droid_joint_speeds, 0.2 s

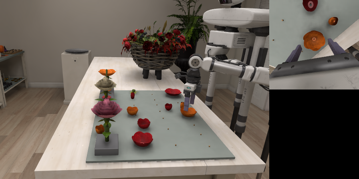R joints -104 89 80 139 -97 -97 12, 500 178 974, 1 -1 -100, -74 -68 0, 91. Torso joints 667. Base. Camera 1053 999 1381, -29 -90 -33, -96 29 4

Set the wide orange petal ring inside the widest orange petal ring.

[-0.02, -0.01, 0.02, 0.01, 0.02, 0.01, 0.01, 0.17, 0.000, 0.000, 0.000, 0.00]
